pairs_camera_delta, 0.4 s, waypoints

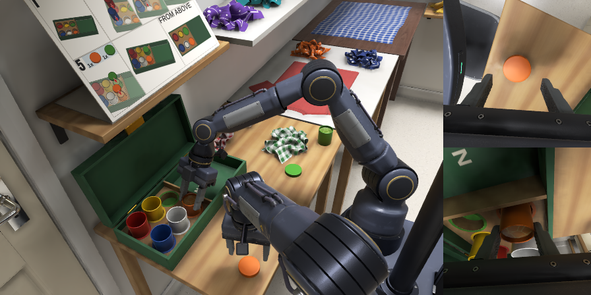R -92 156 970, -24 92 31, 75 38 -54, 49. L 67 260 826, 8 77 64, -97 -10 24, 75. Base. Camera 802, -8 -77 -64

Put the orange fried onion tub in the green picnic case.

R: position x=+1 y=+8 z=+7 grip=-3 | L: position x=+0 y=+0 z=+0 | base forward=+0 left=+0 turn_left=+0.0
